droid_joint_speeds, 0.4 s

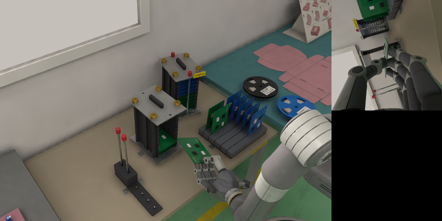R joints -83 63 -10 120 -110 84 -5, 432 297 885, 95 -27 -18, -8 33 -94, 0, tips 0 -11 175, 30 9 177, 0 8 177, -30 8 177. Torso joints 795. Base. Camera -54 920 1826, 57 -49 -66, -64 -77 1

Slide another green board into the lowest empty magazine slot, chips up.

[-0.23, 0.54, -0.28, -0.04, -0.54, 0.01, -0.08, 1.00, 0.000, 0.000, 0.000, 0.000, 0.000, 0.000, 0.000, 0.000, 0.000, 0.000, 0.000, 0.000, 0.001, 0.000, 0.000, 0.000]
